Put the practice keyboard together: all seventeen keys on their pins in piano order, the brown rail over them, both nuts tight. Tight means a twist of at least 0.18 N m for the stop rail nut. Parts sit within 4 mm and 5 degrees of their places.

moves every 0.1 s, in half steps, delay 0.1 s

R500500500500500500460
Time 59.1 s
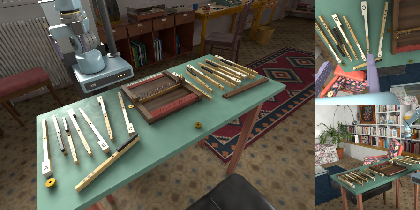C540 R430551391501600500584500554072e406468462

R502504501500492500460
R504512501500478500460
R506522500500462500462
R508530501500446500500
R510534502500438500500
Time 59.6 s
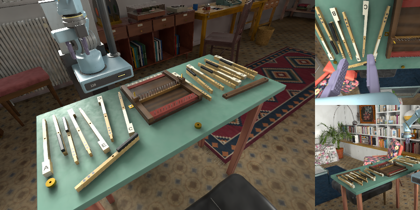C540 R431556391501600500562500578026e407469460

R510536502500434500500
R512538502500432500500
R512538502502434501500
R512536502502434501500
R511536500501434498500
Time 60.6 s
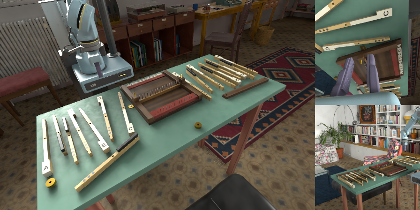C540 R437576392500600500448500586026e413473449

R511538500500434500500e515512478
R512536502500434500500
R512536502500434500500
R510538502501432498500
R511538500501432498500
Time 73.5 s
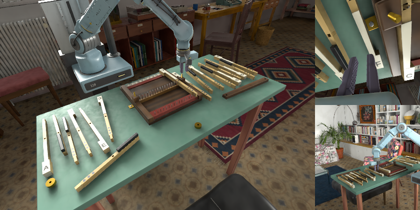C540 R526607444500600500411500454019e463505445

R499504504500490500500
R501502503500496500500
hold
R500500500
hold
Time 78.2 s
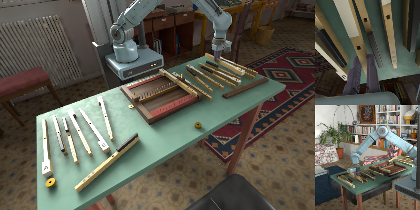C540 R575603471500600500404500472011e511503476

R453474453500566500500
R453472453500568500500
R452472451499568502500
R453474453501568503500
R453474453500568500500
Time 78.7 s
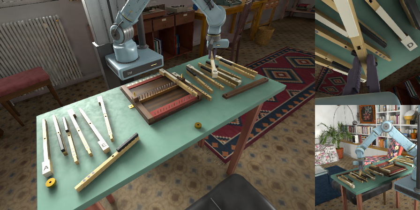C540 R564596459500600500404500529011e502494475

R453474453500568500500
R453480453500566500500
R453488453499566502500e483484506
R454494451500568500500e485488505
R453498453500568500500
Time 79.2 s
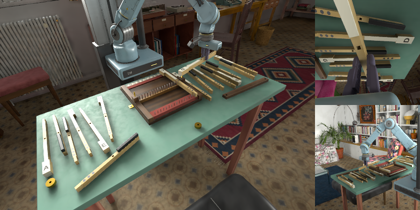C540 R551591446501600501440500580011e495489476

R452500451500568500500
R453500453499566502500
R453500453499566502500
R453500453498566499500
R453500453498568499500
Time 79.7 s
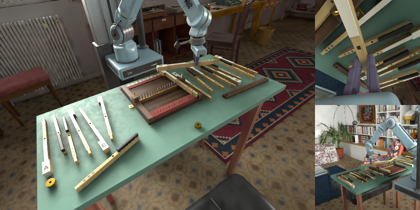C540 R538591433501600500501500600011e492487475

R453500453500568500500
R453500453500566500500
R452504451499568502500
R455514454499566502500
R458526457500560500500
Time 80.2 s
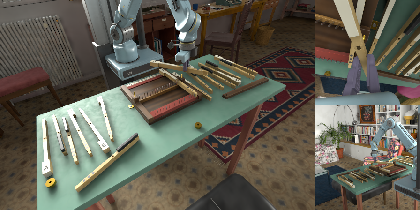C540 R525592420501600499561500579011e491488472

R464534465500548500500
R474536473500536500500
R488526487497520501500
R493514495499508502500
R498506499500502500500
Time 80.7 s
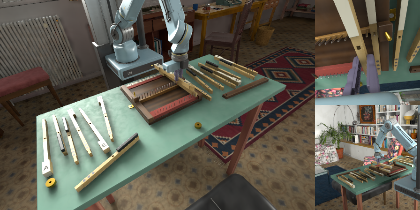C540 R518600413501600498584500554011e493493467

hold
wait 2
R500500500
R499502502
R497506501
R498510499
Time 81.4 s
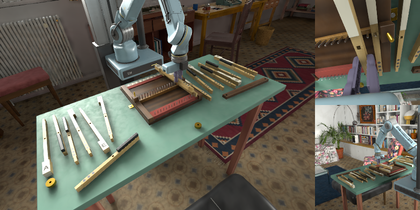C540 R518601413501600498585500553011e493493467

R500512500
R500512500
R500510500
R500510500
R500510500500502500500
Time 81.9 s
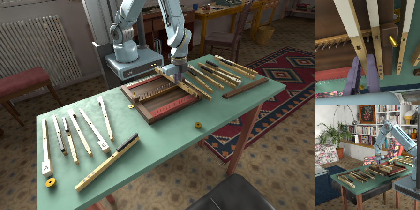C540 R518604413501600498585500553011e494494465

R500510500e511506500
R500510500500502500500
R500510500
R500510500502500501500
R500512500
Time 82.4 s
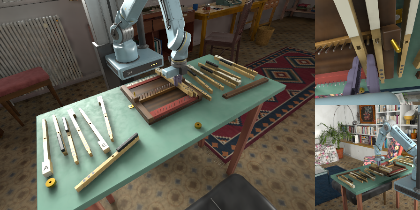C540 R518606413501600499585500552011e496496464

R500510500502500501500
R500508500
R500508500
R500508500
R500506500
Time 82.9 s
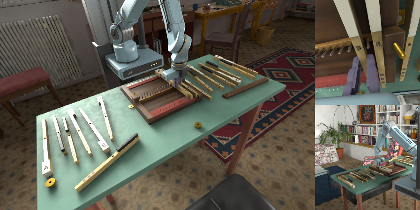C540 R518609413500600500585500552011e497498463

hold
hold
R500500500
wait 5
R498500499502500501510
R498500499502500501507
hold
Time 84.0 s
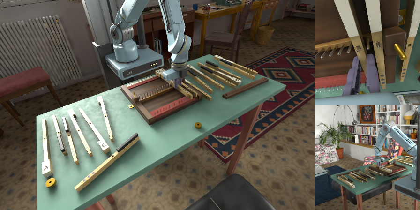C540 R518609413500600500585500552019e497498463

hold
R502488501
R504466501
R523456513498500499500
R556468533496500499500
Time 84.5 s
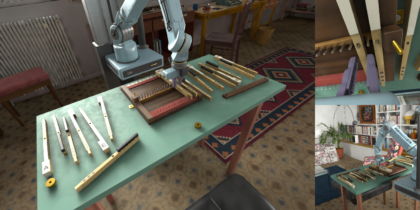C540 R518604413500600500585500552019e496495466

R583484547496500499500
R596494552496500499500
R596502552496500499500
R599506555496498499500
R596510557497498497500
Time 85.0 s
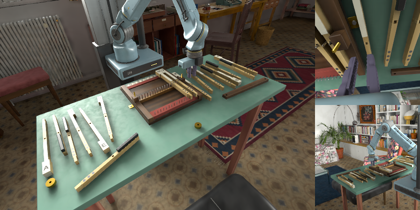C540 R544602428502600496585501553019e507497478

R599510555497498497500
R595510554497500497500
R597510555497500497500
R597510555496500499500e549542548
R597510555494498498500
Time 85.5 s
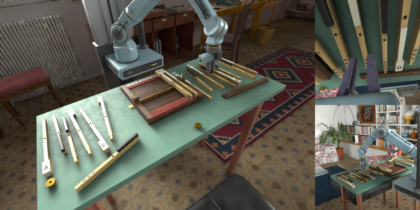C540 R568604441504600494585500553019e519506490

R599510555495498496500
R596510552497500497500
R596512552497500497500
R593510553497498497500
R581508547497498497500
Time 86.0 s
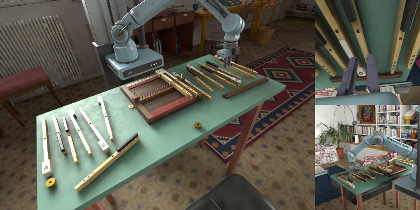C540 R595607456506599490584500554019e530521499

R564508536
R542506524499500497500
R523504513
R511502504
hold
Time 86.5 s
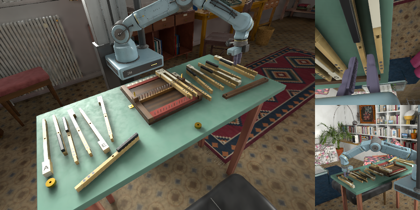C540 R607608464508599489584500555019e534530502

R500500500
hold
hold
R511504504
R524506511499502502500
R531516515
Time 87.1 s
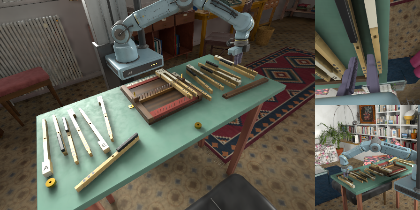C540 R609609465508599489584500554019e535533501

R531522515498502499500
R521528508
R508530503
R500522500
R498512499
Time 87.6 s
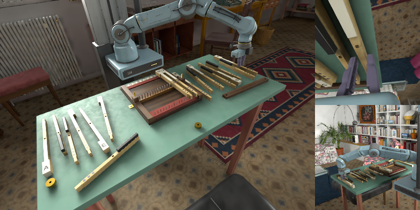C540 R614615467507599488585501553019e538542501

hold
R500502500
hold
R500500500500500500481
hold
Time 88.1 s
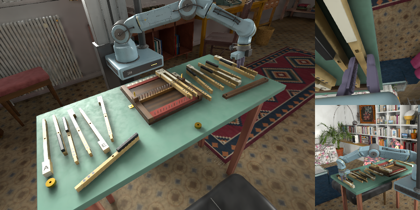C540 R614616467507599488585500553017e538542501

hold
hold
hold
hold
R500488500
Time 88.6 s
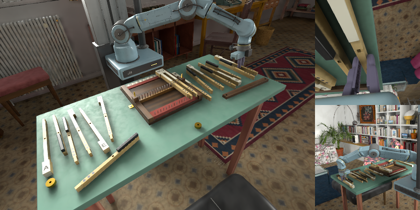C540 R614616467507599488585500553011e538542501

R500466500
R488448493
R464442481
R438450465
R417466453e462412499
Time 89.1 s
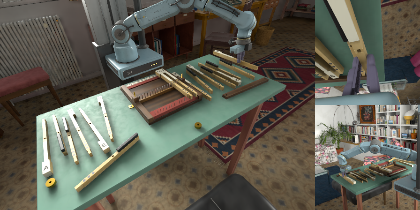C540 R607604463508599488585500553011e533528501

R406478449
R404482448
R404482448
R404482448
R406482449
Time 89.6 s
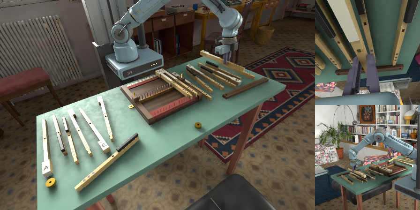C540 R581599449508599488585500553011e522508497

R405482446
R405482446500500500500
R404482448
R404480448
R406482449
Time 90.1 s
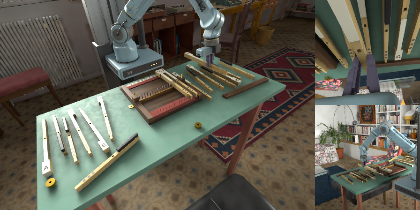C540 R555595434508599487585500553011e508494488

R407482447e452468474
R405482446
R405486446498500499500
R404492448
R408506449
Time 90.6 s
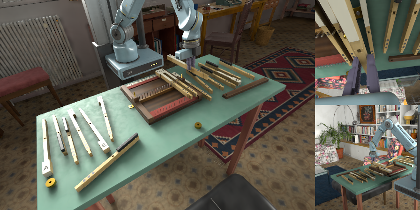C540 R529591420508599487585500553011e494487479

R412524451
R426536458
R448536473
R468530484
R486520493
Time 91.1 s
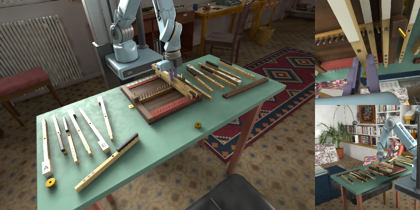C540 R512599410508599487585500553011e487488467

R496510499
R500502500
R500500500
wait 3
R500502500
R500506500
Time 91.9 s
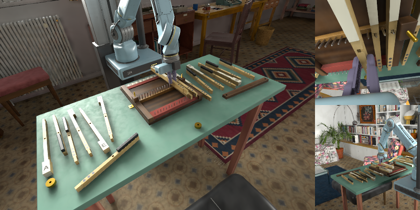C540 R512600410508599486585500553011e488489466

R500510500
R500510500
R500510500
R500510500
R500510500501502498500
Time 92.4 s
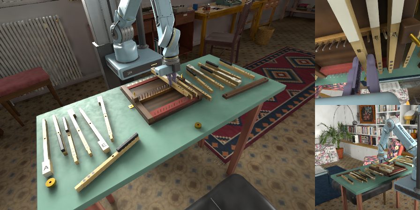C540 R512603410508599486585500553011e488490465

R500510500
R500510500500502500500
R500510500
R500512500502500501500
R500512500
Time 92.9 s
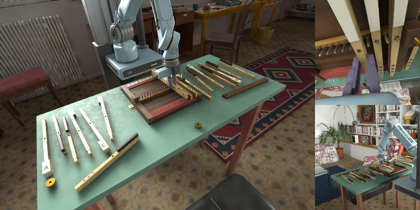C540 R512606410508599487585500552011e489492463

R500510500502500501500
R500508500
R500510500
R500510500
R500508500
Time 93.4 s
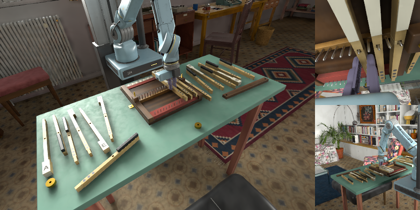C540 R512609410508599488585500552011e490493461

hold
hold
R500502500502500501510
R500502500502500501507
hold
hold
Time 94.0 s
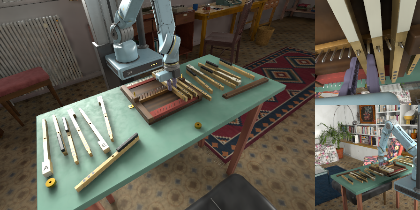C540 R512609410508599488585500552019e490494461

R500492500
R502470501
R517456506499500502508
R550460516503500503500
R580476525509500505500
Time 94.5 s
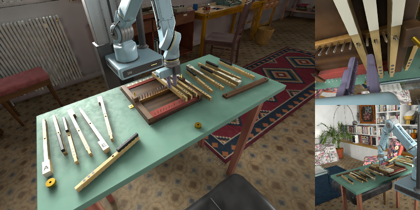C540 R516602411507599489585500552027e491491466

R597492531511500506500
R603500533509502505500e566536530
R603504533509502505500
R588514528509500505500
R558530517507500505500
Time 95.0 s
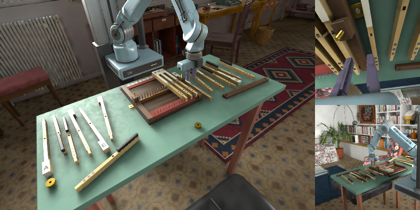C540 R540601419502600497586500551027e507500473

R533538510
R511528504
R502514501
R500504500
hold
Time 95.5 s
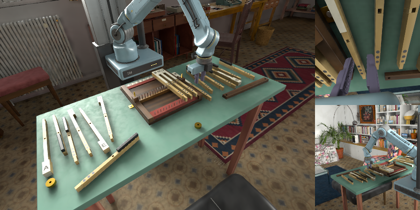C540 R547608421500600500586500551027e511505472

hold
R489504494500500500492
R481508489500502500500
R476514485
R477520487502502501500
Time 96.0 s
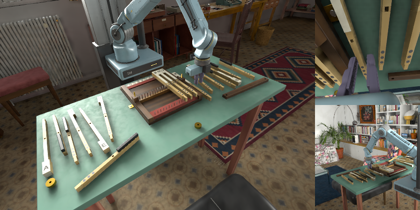C540 R543610419500600500586500550019e510505470

R486524493
R495524496
R500520500
R500512500
hold
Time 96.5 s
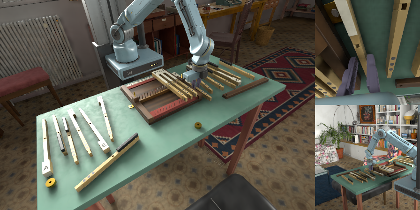C540 R541615418500600500587500550019e511508468

hold
R500500500500500500481
hold
hold
hold
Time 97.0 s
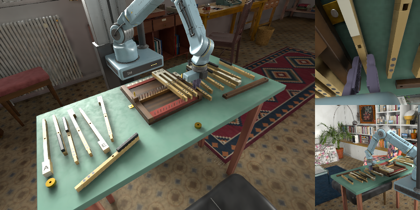C540 R541615418500600500587500550011e511508468

hold
hold
R500496500
R500478500
R500454500
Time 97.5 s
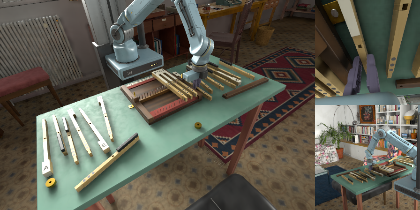C540 R541613418500600500587500550011e510507468

R498426499
R491410497
R470408489498500499500
R445422482498498499500
R420458475498496499500
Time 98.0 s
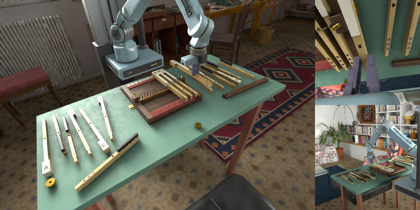C540 R535592416500600499586500550011e500494473

R407492470499496497500
R404518471499498497500
R410528473498498499500
R433532480498498499500e483500477
R456532486498498499500
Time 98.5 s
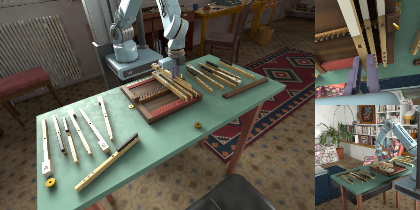C540 R512595409502600498585499553011e489490466

R477524494
R492514497
hold
R500502500
hold
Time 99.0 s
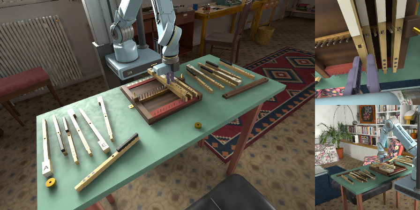C540 R509599408502600497585500553011e489491464

hold
hold
R499502502503500503500
R499506502505500504500
R500510500
R500510500
